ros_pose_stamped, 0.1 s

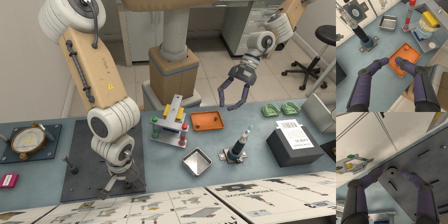R 445 -376 25, 0 1 -100, -78 -62 0, 43, tips 0 -30 146, 0 29 146. L 360 31 103, 32 -59 -74, -88 -48 0, 12, tips 0 15 146, 0 -14 147. Base. Camera 677 -377 630, -55 30 -78, 44 90 4
right_pose: {position: {x: 0.4447, y: -0.3761, z: 0.0251}, orientation: {x: -0.901, y: 0.434, z: 0.000, w: 0.003}}
right_gripper: {position: 0.0425}
right_thumb: {thumb_x: 0.0000, thumb_y: -0.0298, thumb_z: 0.1459}
right_index: {index_x: 0.0000, index_y: 0.0294, index_z: 0.1465}
left_pose: {position: {x: 0.3599, y: 0.0311, z: 0.1033}, orientation: {x: 0.801, y: -0.478, z: 0.310, w: 0.182}}
left_gripper: {position: 0.0125}
left_thumb: {thumb_x: 0.0000, thumb_y: 0.0150, thumb_z: 0.1464}
left_index: {index_x: 0.0000, index_y: -0.0141, index_z: 0.1466}
base: {forward: 0.0000, left: 0.0000, turn_left: 0.000}

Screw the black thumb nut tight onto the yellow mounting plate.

right_pose: {position: {x: 0.4443, y: -0.3769, z: 0.0249}, orientation: {x: -0.901, y: 0.434, z: 0.000, w: 0.002}}
right_gripper: {position: 0.0407}
right_thumb: {thumb_x: 0.0000, thumb_y: -0.0273, thumb_z: 0.1459}
right_index: {index_x: 0.0000, index_y: 0.0269, index_z: 0.1464}
left_pose: {position: {x: 0.3599, y: 0.0311, z: 0.1032}, orientation: {x: 0.801, y: -0.478, z: 0.310, w: 0.182}}
left_gripper: {position: 0.0123}
left_thumb: {thumb_x: 0.0000, thumb_y: 0.0152, thumb_z: 0.1464}
left_index: {index_x: 0.0000, index_y: -0.0148, index_z: 0.1467}
base: {forward: 0.0000, left: -0.0002, turn_left: 0.000}
